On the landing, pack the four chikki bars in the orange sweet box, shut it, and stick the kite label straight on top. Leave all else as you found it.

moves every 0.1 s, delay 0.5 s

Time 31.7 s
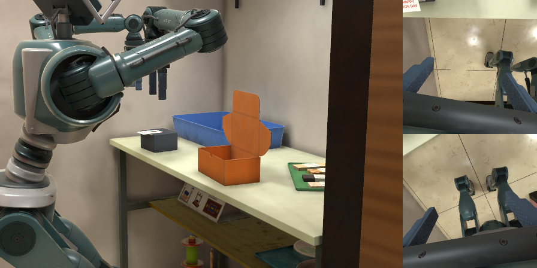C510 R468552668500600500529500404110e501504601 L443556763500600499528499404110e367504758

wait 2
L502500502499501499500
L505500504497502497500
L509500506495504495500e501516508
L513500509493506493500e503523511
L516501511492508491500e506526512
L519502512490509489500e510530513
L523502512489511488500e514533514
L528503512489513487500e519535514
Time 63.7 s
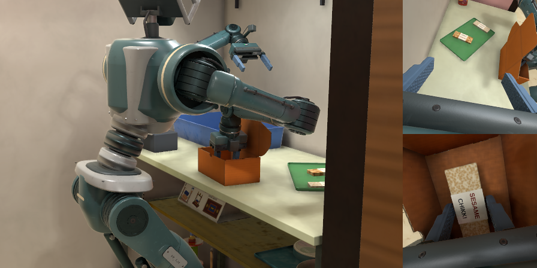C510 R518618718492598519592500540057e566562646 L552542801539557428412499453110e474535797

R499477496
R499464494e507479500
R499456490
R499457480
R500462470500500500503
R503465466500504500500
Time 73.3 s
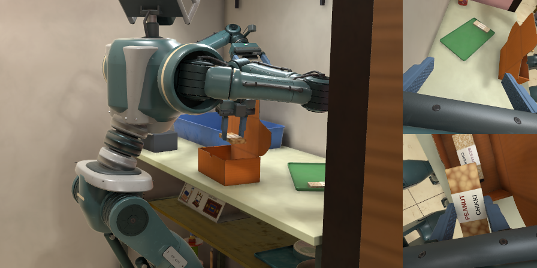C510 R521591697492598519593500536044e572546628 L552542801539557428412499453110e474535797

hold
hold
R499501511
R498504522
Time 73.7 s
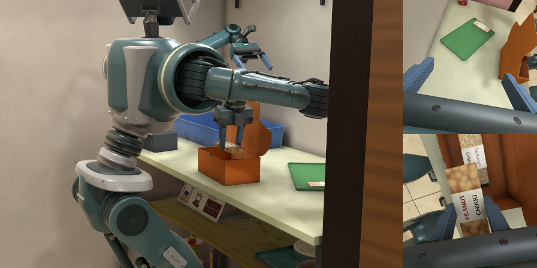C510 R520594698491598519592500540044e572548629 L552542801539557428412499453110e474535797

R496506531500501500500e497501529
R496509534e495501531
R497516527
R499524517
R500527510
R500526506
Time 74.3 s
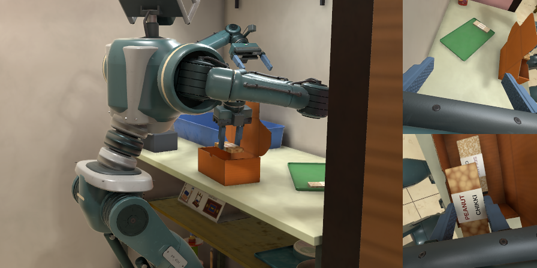C510 R520596704491598519592500540044e571549634 L552542801539557428412499453110e474535797

R500521503
R500515501
R500512501
R500510501500500500514
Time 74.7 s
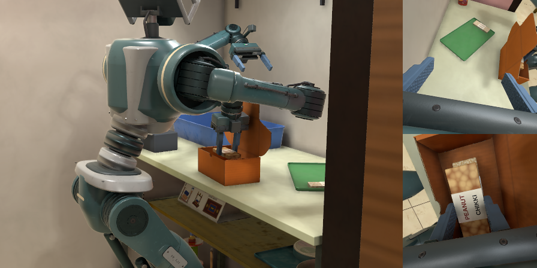C510 R519606715492598519592500539044e568553645 L552542801539557428412499453110e474535797

R500506500
hold
hold
hold
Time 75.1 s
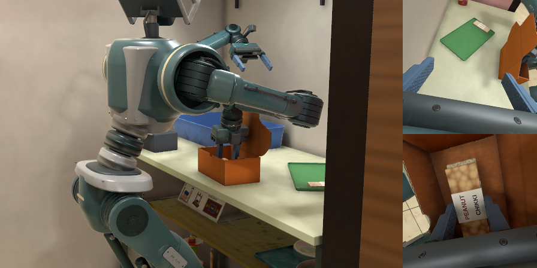C510 R519613716492598519592500539044e567557645 L552542801539557428412499453110e474535797

hold
R500489498
R500476495
R499463490
R499456485
R500459473
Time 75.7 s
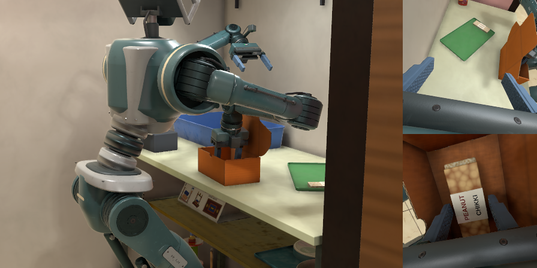C510 R519615716492598519592500539058e567558644 L552542801539557428412499453110e474535797

R501467463500501500500
R504471467500507500500
R508472476499514500500
R510472482499518500500e505479481
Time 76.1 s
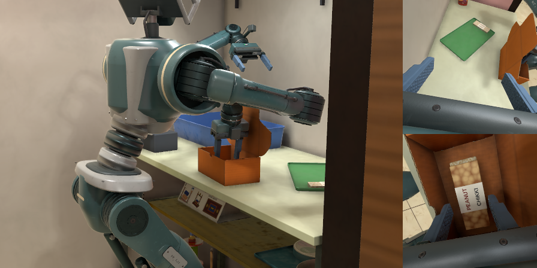C510 R519603713492598519592500539058e569551642 L552542801539557428412499453110e474535797

R512471484500519500500
R512471485500519500500
R513472486500518501500
R516476489500518501500
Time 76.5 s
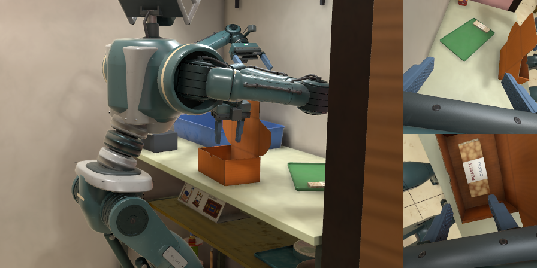C510 R520588699493598520595500532058e572544631 L552542801539557428412499453110e474535797

R519480491499519500500
R524486494499519500500
R528491497500519500500
R532497499500519500500
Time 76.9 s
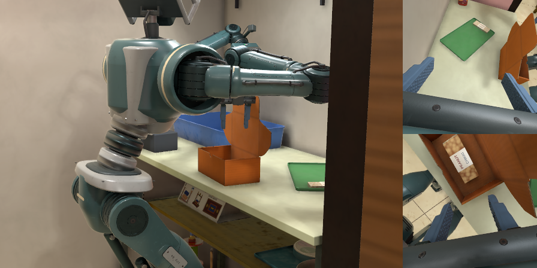C510 R525575692499598521600500504058e573535624 L552542801539557428412499453110e474535797

R534501501500518500500
R535503503500518500500
R536503503500519500500
R535504502500519500500
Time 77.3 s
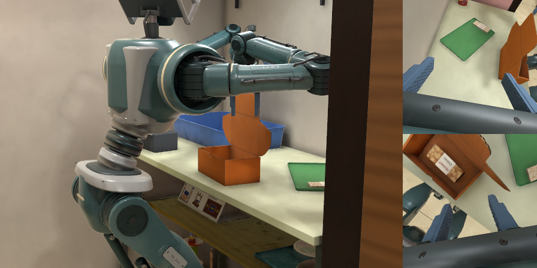C510 R534567689505598520597500476058e572531616 L552542801539557428412499453110e474535797

R534506501500518499500
R532510500500518499500
R529514499500519500500
R525518496500519500500
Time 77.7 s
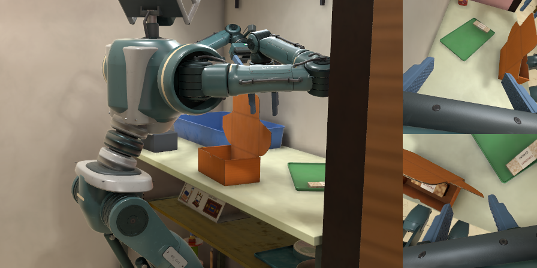C510 R549567689510598518586500449058e572532612 L552542801539557428412499453110e474535797

R522522494500518500500e499505493
R520527493501518500500
R519529492501519500500
R517530492500519500500
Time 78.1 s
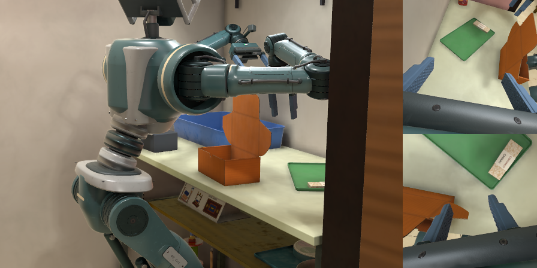C510 R564571689515598514568500427058e571534610 L552542801539557428412499453110e474535797

R517529492500519499500
R518529491500518500500
R517528491500518500500
R514525493500515500500
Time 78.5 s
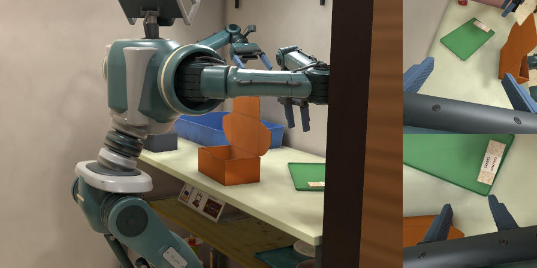C510 R572580687518598510548500412058e571537608 L551542801539557428412499453110e474535797

R511520495500512500500
R507512497500508500500
R503506498500504500500
R502502499
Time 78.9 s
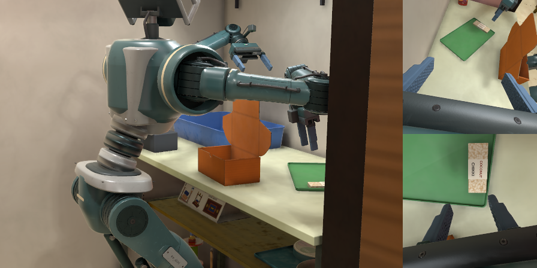C510 R580593683520598505521500402058e570543606 L552542801539557428412499453110e474535797

hold
hold
hold
hold
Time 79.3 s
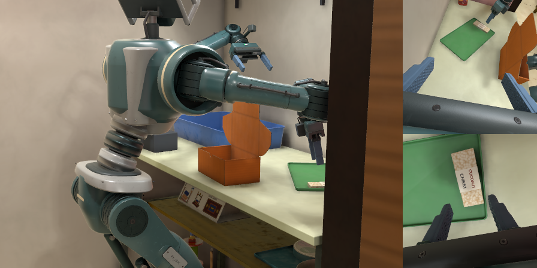C510 R585602681520598500502500400058e569547606 L552542801539557428412499453110e474535797

hold
R499500500
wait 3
R507508500
R514518501
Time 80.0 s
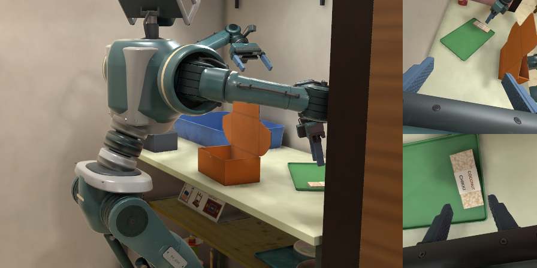C510 R585602680521598500501500400058e569547605 L552542801539557428412499453110e474535797

R517525502
R518526502500499499500
R513521501e500504504
R506515500
R502512500
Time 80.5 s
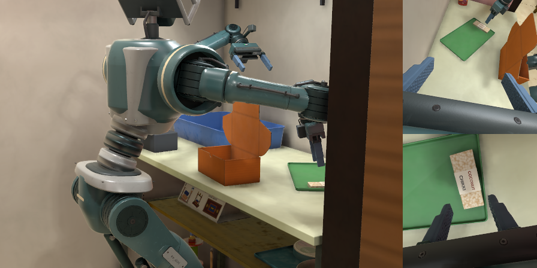C510 R587605680521598500501500400058e569548606 L551542801539557428412500453110e474535797

R501511501
R500507507
R499503512
R499503511500500500497
